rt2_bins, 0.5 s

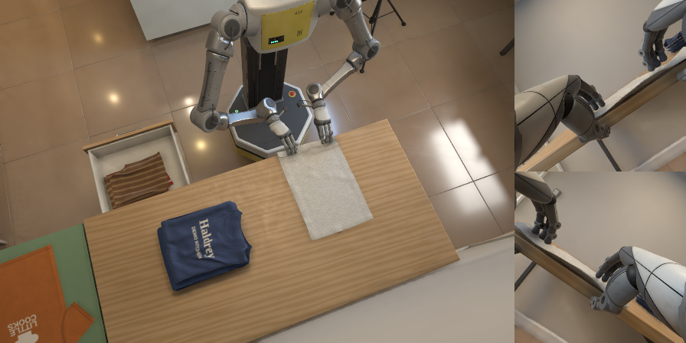R 486 -84 807, 75 10 -66, 65 9 75, 40, tips 14 24 134, 24 80 135, 6 80 135, -12 80 131. L 485 77 805, 74 -9 -66, -66 9 -75, 40, tips 14 -24 134, 25 -79 135, 6 -82 135, -12 -79 131. Base. Camera 1081 -469 2459, -31 11 -94, 33 94 0

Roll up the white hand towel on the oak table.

0 127 128 123 127 122 128 181 129 132 128 128 123 128 128 123 128 128 124 128 128 128 123 128 121 128 175 128 125 129 128 132 128 128 133 128 128 132 128 128 128 128
